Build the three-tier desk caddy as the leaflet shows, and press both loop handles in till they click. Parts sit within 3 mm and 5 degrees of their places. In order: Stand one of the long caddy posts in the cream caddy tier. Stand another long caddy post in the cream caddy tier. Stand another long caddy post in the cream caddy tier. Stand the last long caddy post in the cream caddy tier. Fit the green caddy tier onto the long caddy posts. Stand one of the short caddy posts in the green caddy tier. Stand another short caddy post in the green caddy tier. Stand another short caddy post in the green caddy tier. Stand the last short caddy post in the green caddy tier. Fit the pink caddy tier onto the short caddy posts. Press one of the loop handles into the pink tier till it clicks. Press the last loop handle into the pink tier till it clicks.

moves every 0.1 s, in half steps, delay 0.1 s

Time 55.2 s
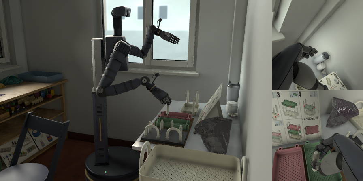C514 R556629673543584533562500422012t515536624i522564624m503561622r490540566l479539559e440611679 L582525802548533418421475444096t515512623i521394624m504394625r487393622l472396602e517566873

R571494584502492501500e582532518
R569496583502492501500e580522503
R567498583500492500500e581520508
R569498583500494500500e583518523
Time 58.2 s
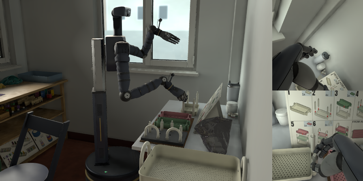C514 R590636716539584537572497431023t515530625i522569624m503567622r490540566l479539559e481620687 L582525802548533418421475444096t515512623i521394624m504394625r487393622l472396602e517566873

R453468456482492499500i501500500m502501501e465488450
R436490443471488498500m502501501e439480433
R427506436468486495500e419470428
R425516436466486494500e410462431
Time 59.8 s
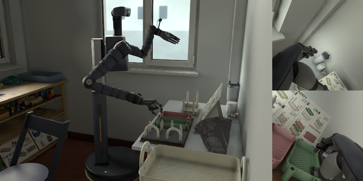C514 R538647668556580480575440472035t515522625i523572625m506572625r490540566l479539559e418594680 L582525802548533418421475444096t515512623i521394624m504394625r487393622l472396602e517566873

hold
hold
hold
hold
hold
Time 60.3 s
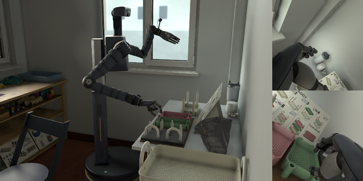C514 R537647667557580480575440473035t515522625i523572625m506572625r490540566l479539559e417594681 L582525802548533418421475444096t515512623i521394624m504394625r487393622l472396602e517566873

R500498500
R499498502
hold
hold
hold
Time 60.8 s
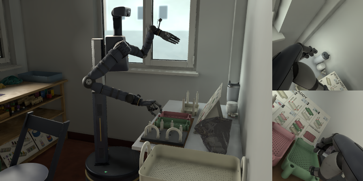C514 R537647668557580480575440473035t515522625i523572625m506572625r490540566l479539559e417594681 L582525802548533418421475444096t515512623i521394624m504394625r487393622l472396602e517566873

R502516499t500506500i500496500m500496500e507502490
R504534499e514510489
R506550500500498500500i500496500m500496500
R504560499t500502499i500499500m500499500
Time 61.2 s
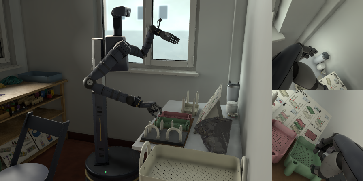C514 R538652667557580480575439473027t515527625i523568625m506568625r490540566l479539559e419595679 L582525802548533418421475444096t515512623i521394624m504394625r487393622l472396602e517566873

R504554499t501509498i500496500m500496499r500500498l500500499
R502540499t500502500i500500501m500499500r500500499l500499500
R500522500t500507498i500497499m500497499r500500498l500500499
Rt499496501i501500500m500500501r500500501l500500501
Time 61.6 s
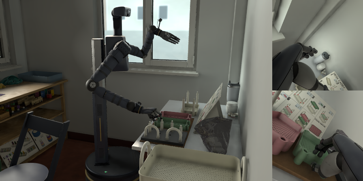C514 R539662667557580480575440474019t516532624i524566626m506565625r490540565l479539559e424599677 L582525802548533418421475444096t515512623i521394624m504394625r487393622l472396602e517566873

Ri501500500
Ri500501501m500501501
Rt501506500i497495500m498494500
Rt503520495i497489496m498489495
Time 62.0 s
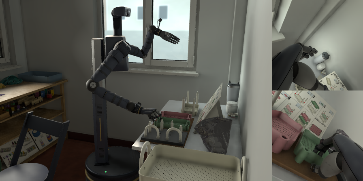C514 R539663667557580480575440474022t515529624i524566626m506565625r490540566l478539560e424599677 L582525802548533418421475444096t515512623i521394624m504394625r487393622l472396602e517566873

Rt503521494i498489496m499489495
Rt503520494i499489496m500489495
Rt503521491i499489495m500490494
Rt503522489
Rm501490494
